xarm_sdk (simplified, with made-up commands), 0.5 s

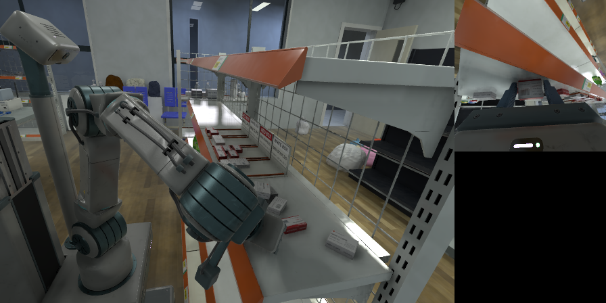R 442 -250 973, 48 49 -73, -70 71 1, 55. Base. Camera 290 -560 1280, 22 90 -38, 98 -21 5
arm.set_servo_cartesian([441.8, -250.3, 973.0, 179.3, 43.3, -135.8])
arm.set_gripper_position(425)
base.move(0.0, 0.0, 0.0)

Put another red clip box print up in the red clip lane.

arm.set_servo_cartesian([447.6, -243.5, 971.1, 179.6, 4.5, -135.1])
base.move(0.0, 0.1, 0.0)
